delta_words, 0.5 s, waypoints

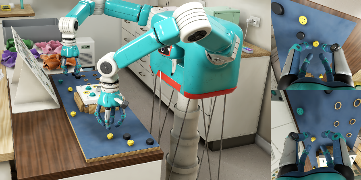R -279 556 1532, 1 100 0, 84 -1 -54, 43, tips 0 -28 123, 28 0 123, 0 28 123, -28 0 123. L -71 579 1080, 0 100 0, -17 0 -99, 30, tips 0 22 123, 22 0 123, 0 -21 123, -22 0 123. Base. Camera 656, 1 39 92, 100 -3 0

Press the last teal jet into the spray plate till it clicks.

R left 46 down 22 away 62 ccw 8 open 1t500500500i501500500m500500501r499500500 L down 1 open 1t500500500i500500500m500500500r500500500 B500500500
